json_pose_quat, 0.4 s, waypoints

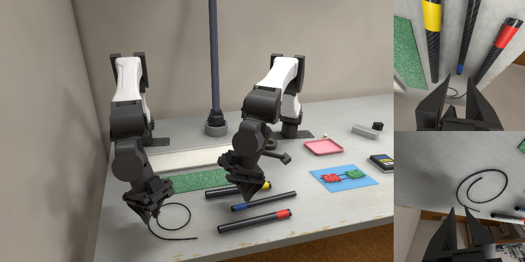R 520 -233 849, 26 29 -92, -71 70 2, 23. L 461 18 856, 6 -35 -93, 98 18 -1, 38. Camera 989 -134 1325, -89 4 -46, 6 100 -3
{"right": {"position": [0.520, -0.233, 0.849], "rotation": [0.179, -0.378, 0.905, 0.085], "gripper": 0.023}, "left": {"position": [0.461, 0.018, 0.856], "rotation": [0.136, 0.628, 0.757, -0.119], "gripper": 0.038}}

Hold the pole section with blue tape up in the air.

{"right": {"position": [0.530, -0.230, 0.814], "rotation": [0.178, -0.363, 0.913, 0.060]}, "left": {"position": [0.466, 0.007, 0.814], "rotation": [0.152, 0.611, 0.767, -0.120]}}
